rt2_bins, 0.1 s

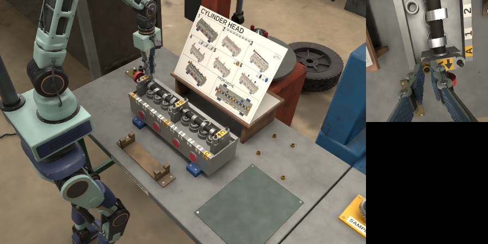R 441 18 214, 0 0 -100, -99 -13 0, 13. Base. Camera -246 -980 1120, 46 53 -71, 75 -66 0

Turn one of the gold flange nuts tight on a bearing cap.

0 128 128 128 128 128 88 255 128 128 128
